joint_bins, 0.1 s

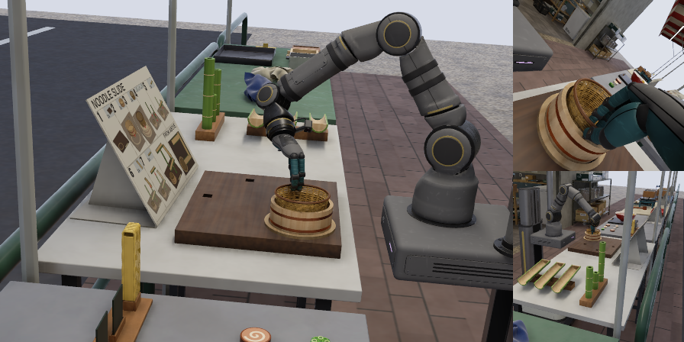R joints 22 26 10 105 38 85 -132, 383 46 97, -15 22 -96, -27 93 26, 2, tips 13 30 104, 18 45 105, 4 45 103. Torso joints 502. Base. Camera 387 1399 582, 6 -95 -32, -99 -8 6

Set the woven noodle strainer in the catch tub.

128 128 128 128 128 128 128 19 128 126 128 128 129 129 128 129 128 128 128 128 128
